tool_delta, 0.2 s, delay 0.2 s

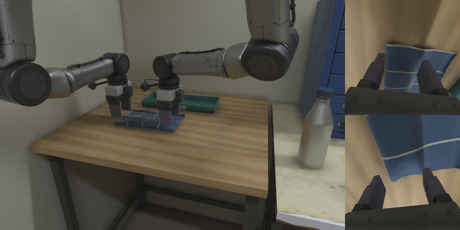R -18 324 769, 1 100 1, 35 -1 94, 68. L -200 324 839, 0 100 1, 36 -1 93, 60. Base. Camera 372, -1 38 92, 100 3 0

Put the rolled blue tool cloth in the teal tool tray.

R500500500500500500519 L500499500500500500525 B500500500
